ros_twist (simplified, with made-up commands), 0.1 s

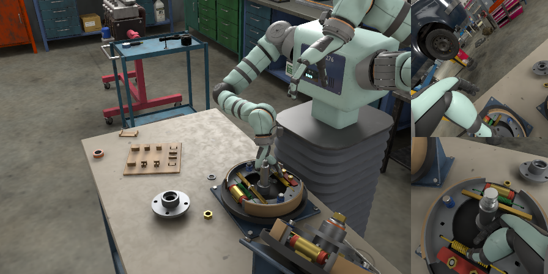R 336 96 74, -41 56 -72, 83 -9 -55, 6, tips 14 24 105, 13 49 105, 6 36 62. L 443 280 480, 0 1 -100, -100 0 0, 81, tips 13 10 103, 18 -89 104, 3 -90 105. Base. Camera 1031 804 814, -45 -73 -51, -84 54 -3

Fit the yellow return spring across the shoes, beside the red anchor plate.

right_twist: {linear: {x: -0.002, y: 0.004, z: 0.034}, angular: {x: 0.00, y: 0.00, z: 0.00}}
right_gripper: {position: 0.007}
right_thumb: {thumb_x: -0.006, thumb_y: 0.005, thumb_z: -0.009}
right_index: {index_x: -0.008, index_y: 0.011, index_z: -0.001}
right_middle: {middle_x: 0.000, middle_y: 0.000, middle_z: 0.000}
left_twist: {linear: {x: 0.003, y: 0.002, z: -0.002}, angular: {x: 0.00, y: 0.00, z: 0.00}}
left_gripper: {position: 0.081}
left_thumb: {thumb_x: 0.000, thumb_y: 0.000, thumb_z: 0.000}
left_index: {index_x: 0.000, index_y: 0.000, index_z: 0.000}
left_middle: {middle_x: 0.000, middle_y: 0.000, middle_z: 0.000}
cmd_vel: {linear: {x: 0.000, y: 0.000}, angular: {z: 0.00}}
